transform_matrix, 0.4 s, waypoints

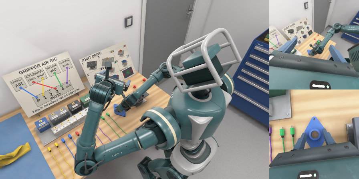R 471 129 831, 54 6 -84, 13 -99 1, 56. L 317 239 1285, 57 -70 -43, -81 -54 -21, 110. Base. Camera -188 565 1818, 53 -46 -71, -64 -77 2
right matrix: 0.829 0.129 0.545 0.471 0.114 -0.992 0.061 0.129 0.548 0.012 -0.836 0.831; gripper: 0.056
left matrix: 0.093 -0.814 0.573 0.317 -0.471 -0.543 -0.695 0.239 0.877 -0.205 -0.434 1.285; gripper: 0.110
base: 0.000 0.000 0.000

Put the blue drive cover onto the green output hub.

right matrix: 0.829 0.129 0.545 0.471 0.114 -0.992 0.061 0.129 0.548 0.012 -0.837 0.824
left matrix: 0.093 -0.814 0.573 0.317 -0.471 -0.543 -0.695 0.239 0.877 -0.206 -0.434 1.284
